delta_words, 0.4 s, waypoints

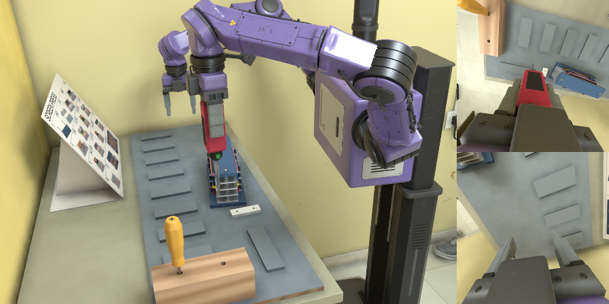R -185 517 1361, 0 100 0, -100 0 -9, 70. L -54 366 859, -1 100 1, -27 -1 96, 46. Base. Camera 662, -3 45 89, 100 6 0

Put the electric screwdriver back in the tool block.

R right 0 L right 4 down 23 near 177 tipnear 1 cw 1 close 10 B500500500
